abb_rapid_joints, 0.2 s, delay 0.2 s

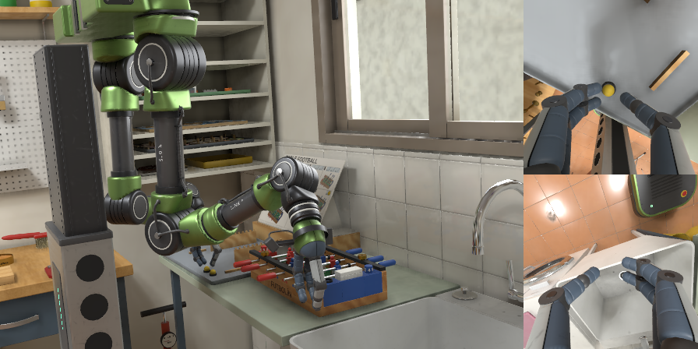R joints 58 -11 128 -27 -87 -141, 217 -535 198, 0 0 -100, 24 97 0, 31, tips 0 -24 145, 12 24 146, -12 24 146. L joints 41 -11 103 40 -98 83, 347 358 43, 0 0 -100, 50 -87 0, 26, tips 0 22 145, 12 -21 147, -12 -21 147. Torso joints 790. Base. Camera -342 -1465 589, 45 88 -13, 89 -46 -7
T_ROB_R: MoveAbsJ [58.2,-10.7,128.3,-27.2,-87.2,-140.5], vmax, fine, tool0;
T_ROB_R: g_MoveTo 31.1;
T_ROB_R: Set_thumb [0.0,-24.4,145.1];
T_ROB_R: Set_index [11.5,23.9,146.3];
T_ROB_R: Set_middle [-11.5,23.7,146.3];
T_ROB_L: MoveAbsJ [40.8,-11.5,102.7,39.6,-98.0,82.5], vmax, fine, tool0;
T_ROB_L: g_MoveTo 25.7;
T_ROB_L: Set_thumb [0.0,21.9,145.2];
T_ROB_L: Set_index [11.5,-21.0,146.6];
T_ROB_L: Set_middle [-11.5,-20.7,146.9];
Set_torso [789.7];
Set_base [0.0,0.0,0.0];

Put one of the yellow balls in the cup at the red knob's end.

T_ROB_R: g_MoveTo 31.5;
T_ROB_R: Set_thumb [0.0,-24.7,145.2];
T_ROB_R: Set_index [11.5,24.2,146.2];
T_ROB_R: Set_middle [-11.5,23.1,146.6];
T_ROB_L: MoveAbsJ [40.8,-11.2,99.2,39.4,-95.5,80.5], vmax, fine, tool0;
T_ROB_L: Set_thumb [0.0,22.1,145.3];
T_ROB_L: Set_index [11.5,-20.9,146.6];
T_ROB_L: Set_middle [-11.5,-20.7,147.0];
Set_base [0.1,-0.1,0.0];
